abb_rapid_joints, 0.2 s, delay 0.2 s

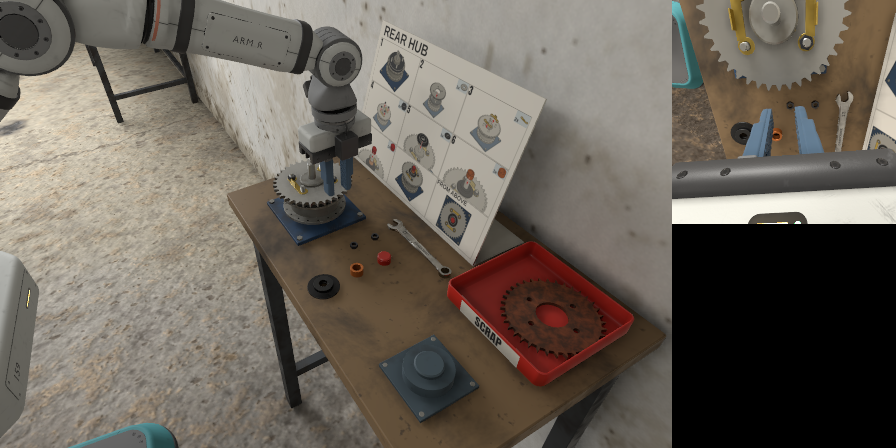R joints -3 45 68 0 67 -97, 722 38 123, 0 0 -100, 99 17 0, 23. Torso joints 483. Base. Camera 498 -594 605, 25 72 -65, 93 -36 -4
MoveAbsJ [-3.3,45.0,68.4,0.1,66.8,-96.5], vmax, fine, tool0;
g_MoveTo 23.0;
Set_torso [482.6];
Set_base [0.0,0.0,0.0];

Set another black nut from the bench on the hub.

MoveAbsJ [-0.6,51.0,68.0,0.3,61.2,-98.0], vmax, fine, tool0;
Set_base [-0.1,0.0,0.0];
